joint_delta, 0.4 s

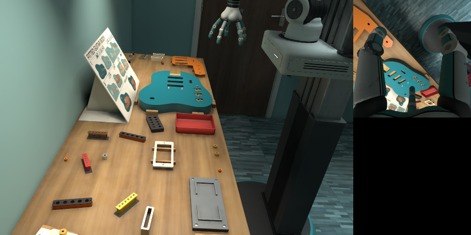R joints 57 12 129 0 38 -147, 276 -331 239, 0 0 -100, 0 100 0, 158, tips 0 -90 147, 85 -28 147, 53 73 147, -53 73 147, -85 -28 147. Torso joints 830. Base. Camera 496 1169 600, 0 -87 -49, -100 -4 7

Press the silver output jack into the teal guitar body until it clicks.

B538384535
